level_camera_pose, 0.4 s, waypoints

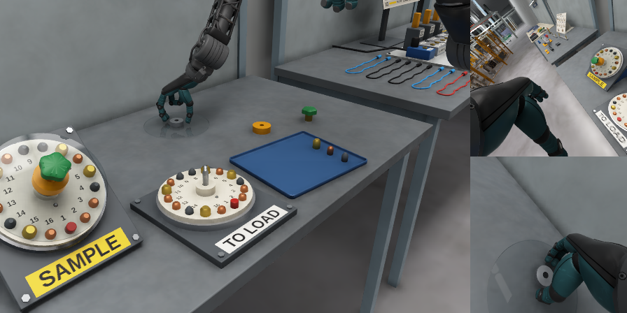R -164 482 1153, 0 100 1, -96 0 27, 54, tips 15 12 124, 23 81 126, 6 81 125, -10 40 66. L 157 71 589, 0 100 0, 68 0 73, 96, tips 15 12 123, 21 -106 124, 4 -106 125, -13 -107 122. Base. Camera 507, 1 47 88, 100 -1 0
R459620538500600501404500527054t500500500i500500500m500500500r500500500 L539518397500600500568500573096t500500500i500500500m500500500r500500500 B500500500

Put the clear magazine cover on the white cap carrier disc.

R459621538500600500404500528048t500505500i500495500m500495500
